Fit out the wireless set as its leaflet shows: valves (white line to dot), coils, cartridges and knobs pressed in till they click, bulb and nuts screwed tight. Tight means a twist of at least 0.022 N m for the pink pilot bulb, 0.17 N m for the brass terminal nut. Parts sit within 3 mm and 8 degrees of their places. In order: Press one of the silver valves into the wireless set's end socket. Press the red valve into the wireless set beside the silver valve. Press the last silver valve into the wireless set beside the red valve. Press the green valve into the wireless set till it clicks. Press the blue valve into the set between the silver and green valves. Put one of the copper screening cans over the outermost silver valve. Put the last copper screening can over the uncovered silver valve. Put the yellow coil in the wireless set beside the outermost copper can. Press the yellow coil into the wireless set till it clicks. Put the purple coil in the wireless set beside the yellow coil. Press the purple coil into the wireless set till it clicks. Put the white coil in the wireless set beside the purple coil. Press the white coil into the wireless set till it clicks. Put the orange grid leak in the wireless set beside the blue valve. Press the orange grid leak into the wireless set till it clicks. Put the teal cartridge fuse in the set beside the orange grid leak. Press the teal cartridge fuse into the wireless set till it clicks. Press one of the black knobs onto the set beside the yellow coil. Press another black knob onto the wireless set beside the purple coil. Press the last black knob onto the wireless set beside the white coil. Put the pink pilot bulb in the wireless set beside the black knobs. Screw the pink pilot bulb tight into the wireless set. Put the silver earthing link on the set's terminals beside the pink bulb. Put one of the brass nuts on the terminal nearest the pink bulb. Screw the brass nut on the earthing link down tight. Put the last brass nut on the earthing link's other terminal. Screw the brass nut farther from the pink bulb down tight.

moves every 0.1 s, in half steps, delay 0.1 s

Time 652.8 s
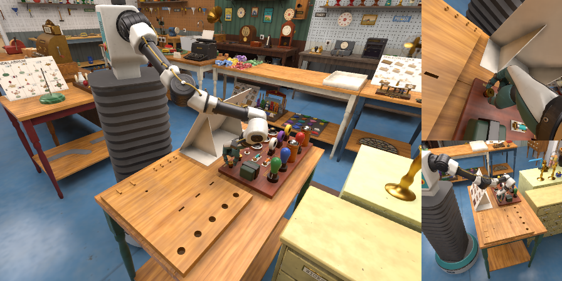C531 R525641439500600500434500575006t506531625i523559625m507545570r490541562l479541556e475562447

hold
Rt509499500i497501500
Rt509497500i498503500
Rt508496500i498505500
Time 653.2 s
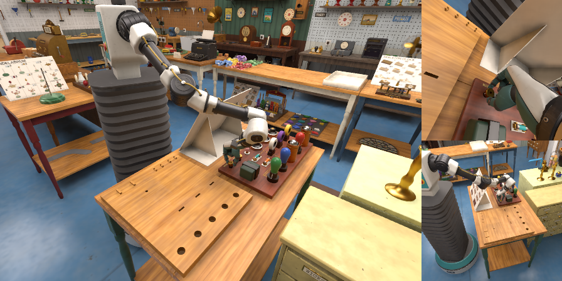C531 R524641439500600500434500575010t509529624i517562626m507545570r490541562l479541556e475563448

Rt501498500i500503500
Rt493499500i506501500
Rt487503500i512497500
Rt485507500i513493500
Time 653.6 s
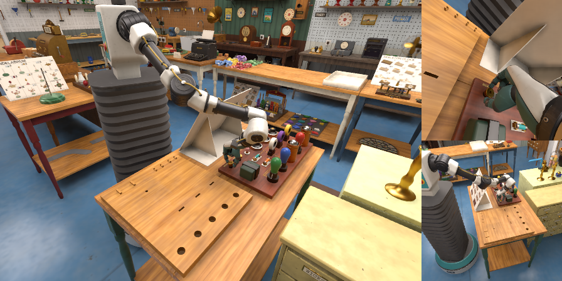C531 R525641439500600500434500575016t513525624i517566626m507545570r490541562l479541556e475562447

Rt491508500i509492499
Rt500509500i501491499
Rt508511499i495489497
Rt510512498i493488496
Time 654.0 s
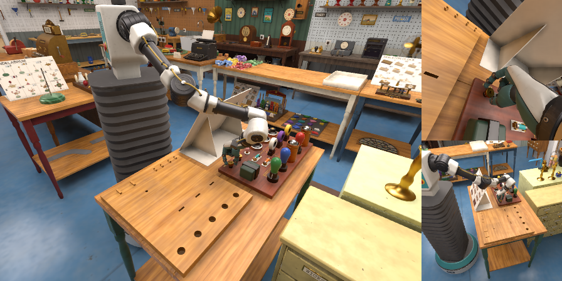C531 R525641439500600500434500575003t500533625i530557625m507545570r490541562l479541556e475562447

Rt511508499i494492497
hold
hold
Rt510509499i495492497
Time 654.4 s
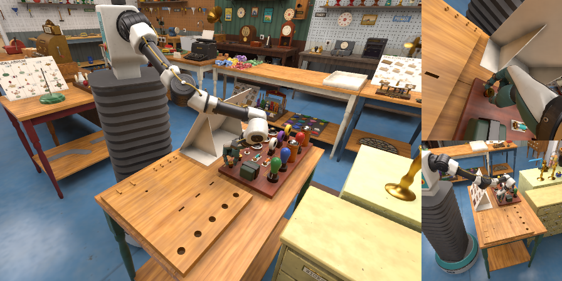C531 R525641439500600500434500575003t503533625i527556625m507545570r490541562l479541556e475562447

Rt511509498
Ri495492496
Rt512510498
Ri496491496
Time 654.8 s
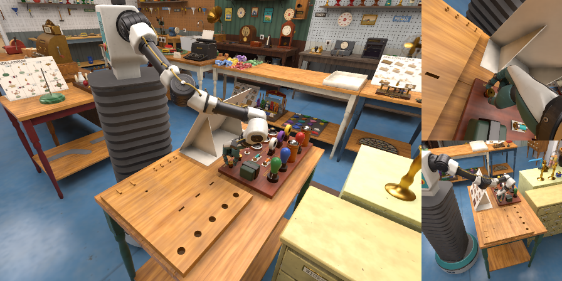C531 R524641439500600500434500575006t505531625i523559626m507545570r490541562l479541556e475562447

Rt510511497
Rt502499500i500502500
Rt501496500i502505500
Rt500496500
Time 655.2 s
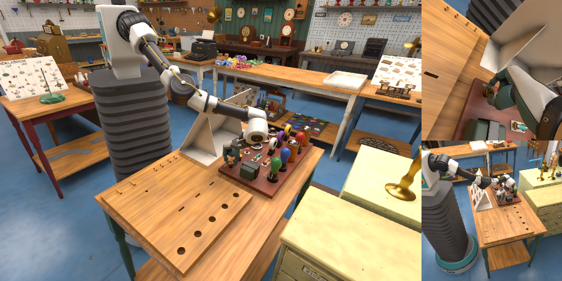C531 R525641439500600500434500575009t507529624i522561626m507545570r490541562l479541556e475562448

Rt497498500i503502500
Rt494502500i505498500
Rt493505500i507496500
Rt495505500i506495500
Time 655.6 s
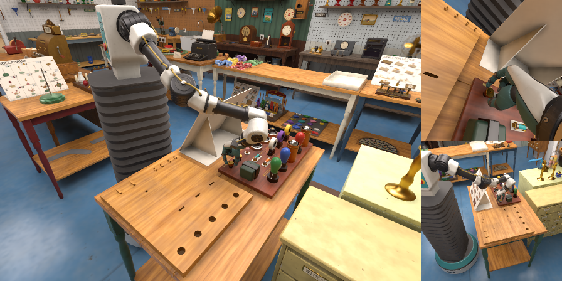C531 R525641439500600500434500575011t502528625i527563626m507545570r490541562l479541556e475562447

Rt500507500i501494499
Rt506509499i495490497
Rt510512498i492488496
Rt512508499i494491497
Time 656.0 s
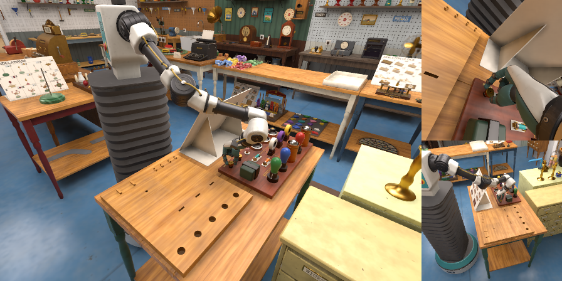C531 R525641439500600500434500575001t501534624i529556625m507545570r490541562l479541556e475562447

hold
Ri496492498
Ri496492497
hold
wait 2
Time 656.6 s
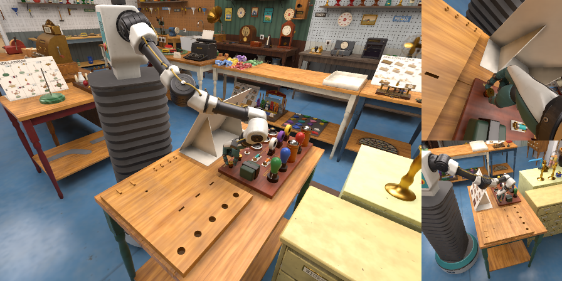C531 R525641439500600500434500575004t503532625i526557625m507545570r490541562l479541556e475562447

Rt510509499
hold
Rt507512498i496490496
Rt503507499i499495498
Rt498500499i502502499
Rt497498500i503504500
Rt500496500i500505501
Rt506495500i495506501
Rt511494500i490506500
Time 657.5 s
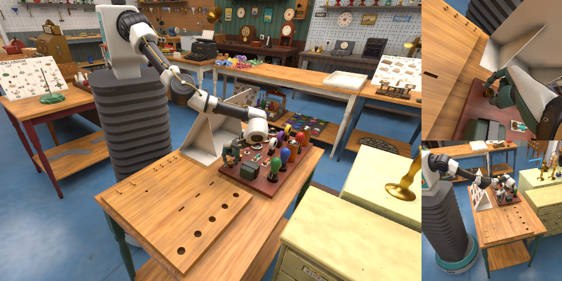C531 R525641439500600500434500575009t502529625i528562626m507545570r490541562l479541556e475562447

Rt511496500i489504500
Rt499501500i501500500
Rt502501500i497501500m500499504r500500502l500500501
Rt504500500r500498503l500498503
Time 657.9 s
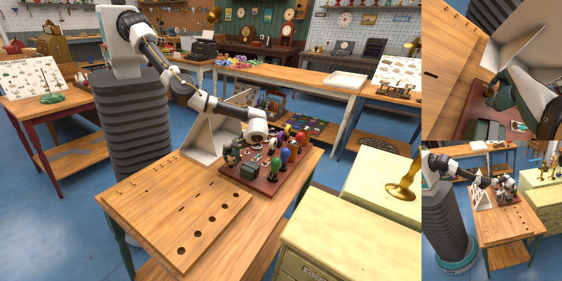C531 R525641439500600500434500575014t510526625i520566626m507545570r490541562l479541556e475562447

Rt505498500i496503500r500499503
Rt502486500i498514500m499500501l501499502
Rt501484500i499516500r500500501
hold
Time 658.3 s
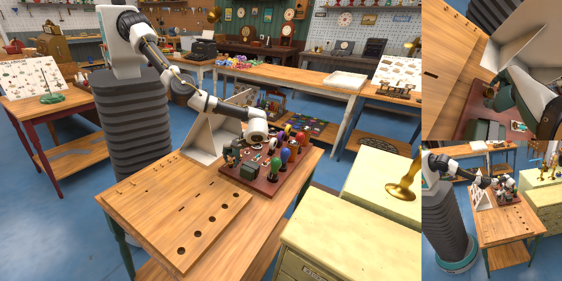C531 R525641439500600500434500575027t515518625i515576626m506544574r490540565l479539559e475562447

hold
hold
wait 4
R496492501
R496470501
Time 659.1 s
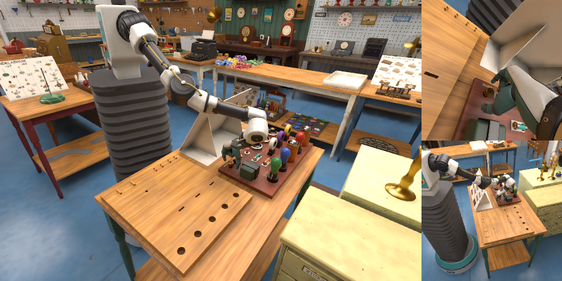C531 R525641439500600500434500575039t515510625i515584626m506544574r490540566l479539559e475562447

R496440501
R496416501
R496406501
R495410504
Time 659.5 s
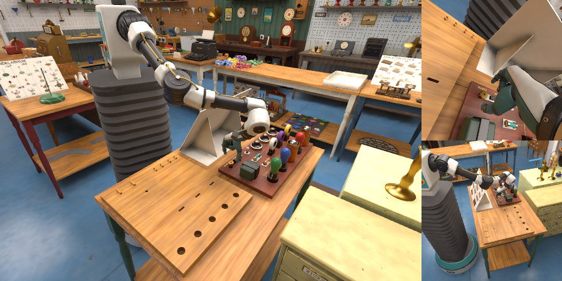C531 R525629439500600499434501575039t515510625i515584626m506544574r490540566l479539559e470557439

R496422506
R497438505
R499452503
R499470503
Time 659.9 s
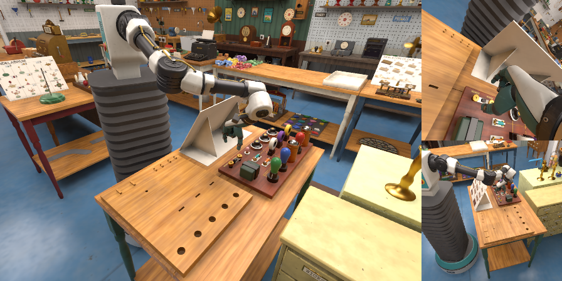C531 R524615439500600500434501575039t515510625i515584626m506544574r490540566l479539559e468543429

hold
hold
hold
hold
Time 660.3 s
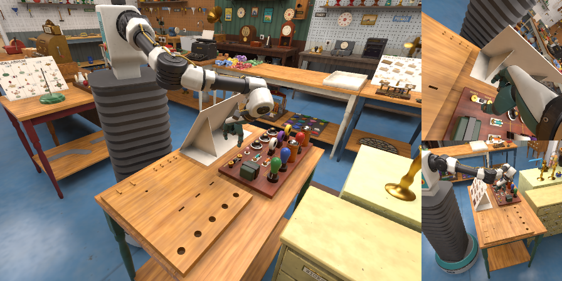C531 R525613439500600500434500575039t515510625i515584626m506544574r490540566l479539559e469540428

hold
hold
hold
hold
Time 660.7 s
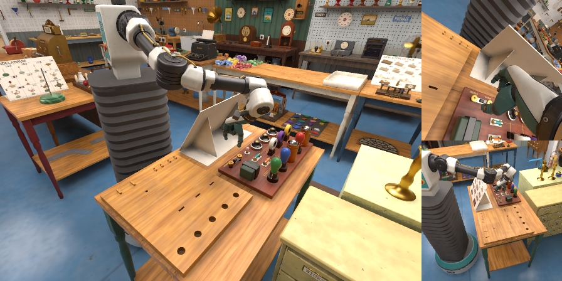C531 R525613439500600500434500575039t515510625i515584626m506544574r490540566l479539559e469540428

hold
hold
hold
hold
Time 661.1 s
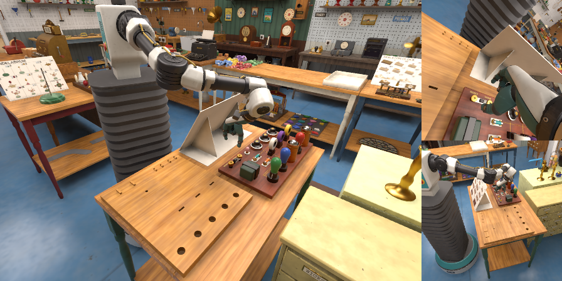C531 R525613439500600500434500575039t515510625i515584626m506544574r490540566l479539559e469540428

done
